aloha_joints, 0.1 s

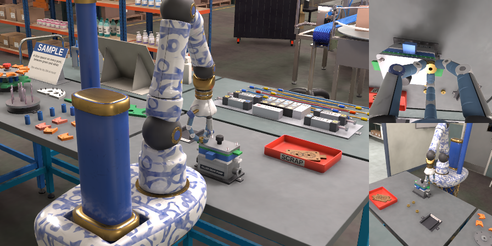R joints -3 8 13 131 -3 41 -50, 373 84 135, 0 0 -100, 37 93 0, 20, tips 0 -18 146, 16 9 146, -15 9 146. Torso joints 579. Base. Camera -877 -814 784, 73 58 -36, 62 -79 1
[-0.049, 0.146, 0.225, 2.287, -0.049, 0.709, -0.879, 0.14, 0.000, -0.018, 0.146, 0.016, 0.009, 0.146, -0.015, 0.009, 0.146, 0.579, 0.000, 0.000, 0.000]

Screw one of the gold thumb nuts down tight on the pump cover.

[-0.099, 0.146, 0.167, 2.284, -0.024, 0.712, -0.384, 0.03, 0.000, -0.006, 0.141, 0.002, 0.002, 0.138, -0.001, 0.000, 0.138, 0.579, 0.000, 0.000, 0.000]
